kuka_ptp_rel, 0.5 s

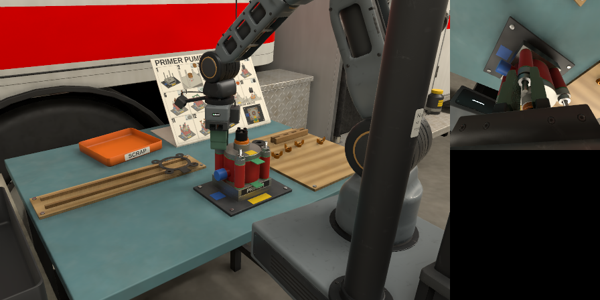R joints -19 16 117 0 46 -33, 432 126 121, 0 0 -100, 79 -62 0, 18. Torso joints 509. Base. Camera -316 539 466, 80 -46 -39, -49 -87 1

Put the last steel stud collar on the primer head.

PTP_REL {A1 0.08, A2 0.06, A3 0.16, A4 -0.02, A5 -0.27, A6 -0.08}
GRIP(28.7)
